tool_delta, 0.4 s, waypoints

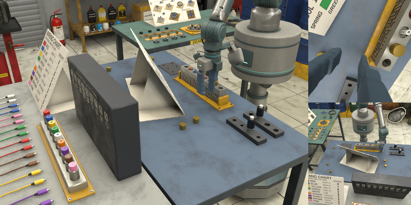R 222 627 1195, 2 100 2, 84 -3 54, 40. Base. Camera 726, -1 50 87, 100 2 0

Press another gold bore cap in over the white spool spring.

R453406544503500489500 B500500500
